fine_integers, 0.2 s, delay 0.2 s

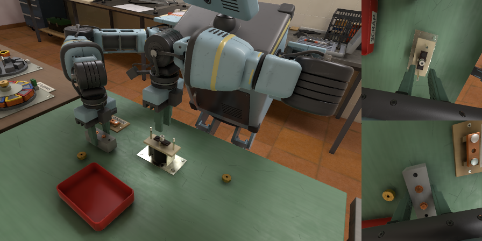R 509 -191 33, 2 1 -100, -100 0 -2, 36. L 442 -2 131, -1 -1 -100, -100 -2 1, 26. Base. Camera 855 302 502, -70 -42 -57, -55 83 6
50923,-19106,3270,-22087,22089,-156,3634,44186,-163,13136,22374,-21871,69,2618,0,0,0

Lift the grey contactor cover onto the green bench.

50921,-19098,3161,-22085,22087,-156,2656,44220,-360,12784,22374,-21871,69,2618,-9,4,0
